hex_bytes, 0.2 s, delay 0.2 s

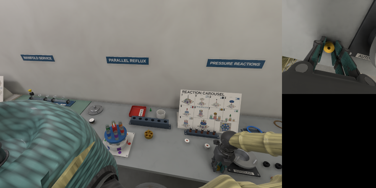R 412 769 410, 0 100 -1, 98 0 -20, 27. Base. Camera 789, -2 54 84, 100 4 0

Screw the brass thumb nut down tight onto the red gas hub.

7FD7F97B3800800800DF5800800800
